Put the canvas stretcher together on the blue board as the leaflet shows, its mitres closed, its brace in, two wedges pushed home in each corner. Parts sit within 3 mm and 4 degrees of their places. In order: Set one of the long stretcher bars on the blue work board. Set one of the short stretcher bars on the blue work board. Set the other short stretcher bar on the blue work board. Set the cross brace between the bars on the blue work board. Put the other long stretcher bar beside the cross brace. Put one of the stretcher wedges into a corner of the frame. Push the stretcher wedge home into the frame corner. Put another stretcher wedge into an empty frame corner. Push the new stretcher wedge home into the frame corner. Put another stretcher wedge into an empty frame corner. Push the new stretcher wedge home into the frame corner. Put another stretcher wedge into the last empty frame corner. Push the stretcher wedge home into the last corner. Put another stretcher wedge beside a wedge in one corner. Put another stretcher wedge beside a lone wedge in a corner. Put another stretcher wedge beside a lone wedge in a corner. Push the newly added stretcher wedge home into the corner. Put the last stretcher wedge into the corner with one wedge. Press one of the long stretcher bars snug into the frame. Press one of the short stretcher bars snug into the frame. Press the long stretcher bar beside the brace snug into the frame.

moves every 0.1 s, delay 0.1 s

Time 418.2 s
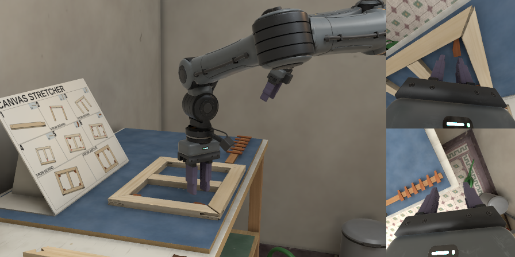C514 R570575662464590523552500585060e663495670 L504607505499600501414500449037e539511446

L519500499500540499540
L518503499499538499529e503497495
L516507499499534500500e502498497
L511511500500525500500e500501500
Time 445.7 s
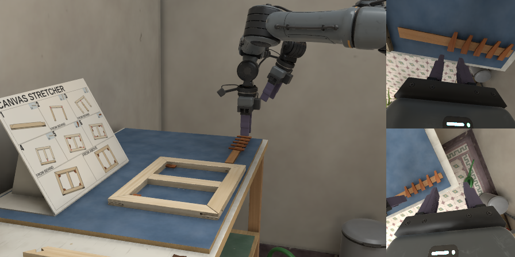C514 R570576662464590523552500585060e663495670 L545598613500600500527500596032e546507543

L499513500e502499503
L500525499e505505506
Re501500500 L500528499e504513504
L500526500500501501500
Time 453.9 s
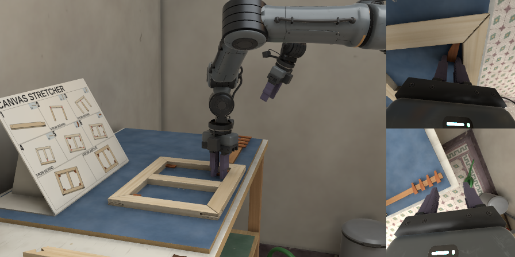C514 R570576662464590523552500585060e663495670 L519615552499600499584500445023e527505491

hold
L498497497
L495492493
L492486495500496500500
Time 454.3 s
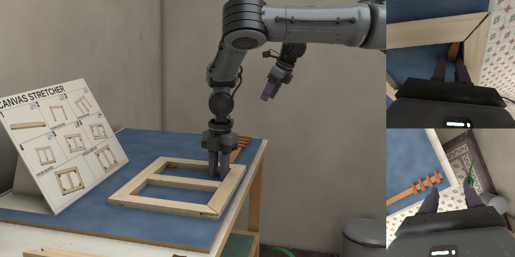C514 R570575662464590523552500585060e663495670 L518613551499600499584500445024e527504489

L493483502500489500500
L495485509500480500540
L498493512500469500540
L501499512500463500540
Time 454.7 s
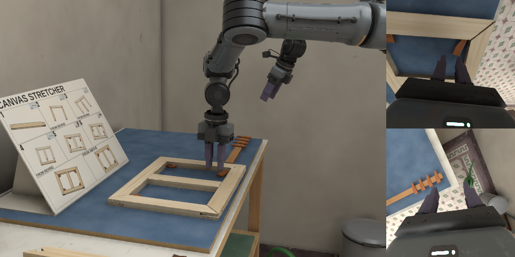C514 R570575662464590523552500585060e663495670 L516607554499600499596500473024e527503490

L501500513500461500540
L501500513500461500540
L500500513500461501540
L500501513501461501527e500505509
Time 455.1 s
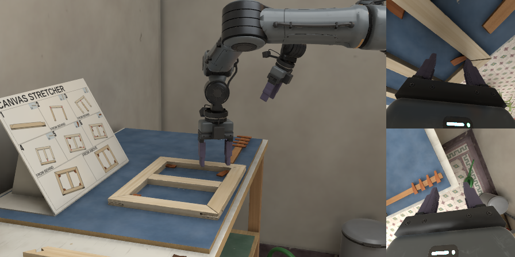C514 R570575662464590523552500585060e663495670 L516607559499600499595501532081e527507494

L501501512501461500500
L501499512500461500500
L500499513500461500500
L501503513500463500500
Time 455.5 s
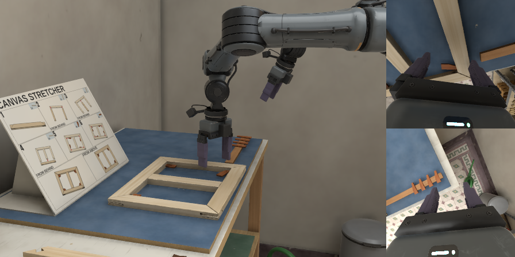C514 R570575662464590523552500585060e663495670 L516607565500600500560500580094e527510498

L501508510500467500500
L501512507500477500500
L501516503500490500500
L504515499
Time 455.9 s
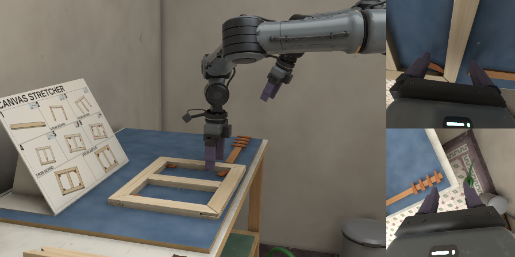C514 R570575662464590523552500585060e663495670 L517612568500600500529500596094e528515502

L509509497
L511503496
L512501496
L512502494
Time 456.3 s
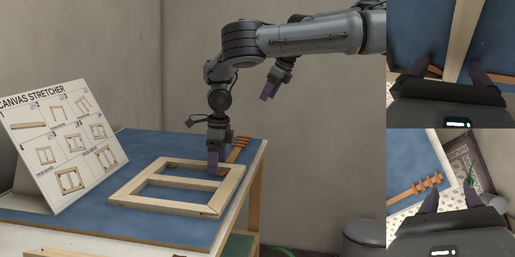C514 R570575662464590523552500585060e663495670 L518614568498600500527500596094e528517501

L510502492
L508502488
L506502485
L507502484
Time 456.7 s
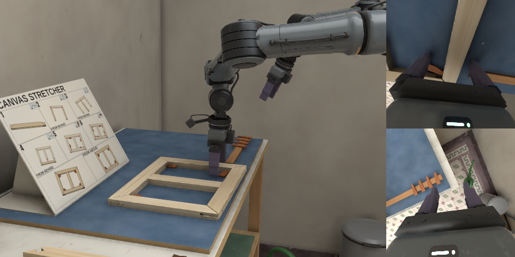C514 R570575662464590523552500585060e663495670 L520615564499600500527500596094e528517497

L505499493
L508499498
L510500498
L508500498
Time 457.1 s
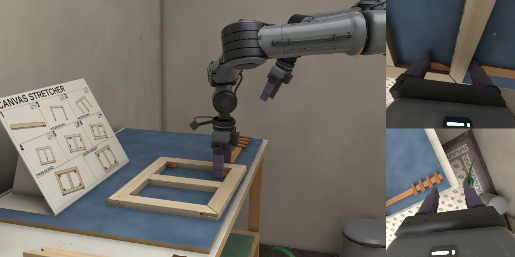C514 R570575662464590523552500585060e663495670 L523615562500600500529500596094e527517495

hold
hold
L500500500
hold
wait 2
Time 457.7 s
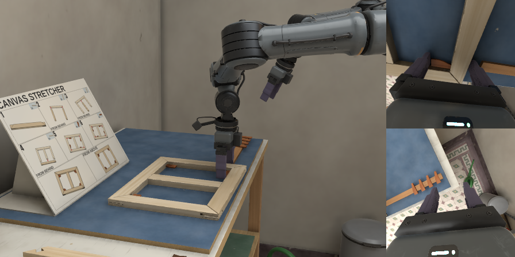C514 R570576662464590523552500585060e663495670 L524615562500600500529500596094e527517495

L501500502500500500496e500496501
L502500503
L501500503500500500495
L501500503
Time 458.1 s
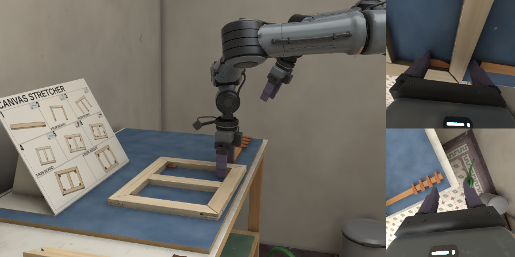C514 R570576662464590523552500585060e663495670 L525615563500600500529500596094e527516496

hold
L501500501500500500495
L501500500
L501500500500500500495
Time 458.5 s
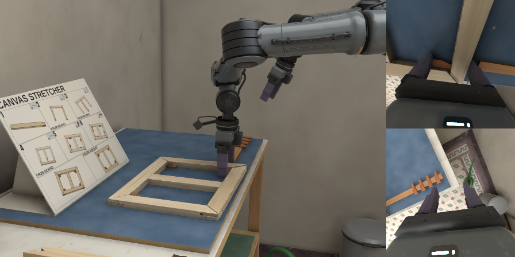C514 R570575662464590523552500585060e663495670 L525615563500600500529500596084e527516496

hold
L500500500500500500495
hold
L500500500500500500496
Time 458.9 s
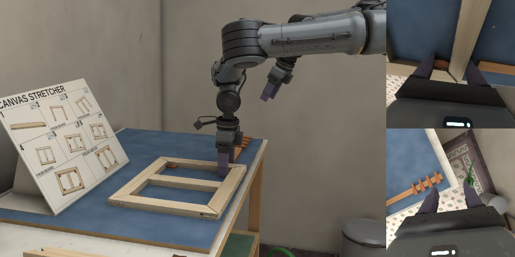C514 R570575662464590523552500585060e663495670 L525614563500600500529500596074e527516496

hold
hold
hold
hold
L500500500500500500509
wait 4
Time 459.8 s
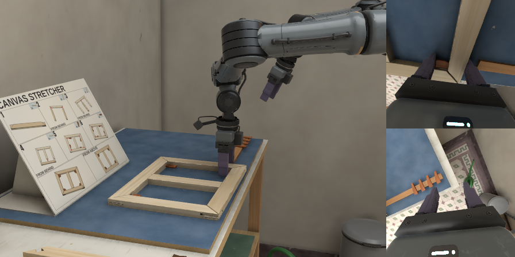C514 R570576662464590523552500585060e663495670 L525615563500600500529500596079e527516496

hold
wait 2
R485514496499499498490 L500487500
R470528492498498497481 L499472500
R463532490498497497500 L495465501502502502500e498473494
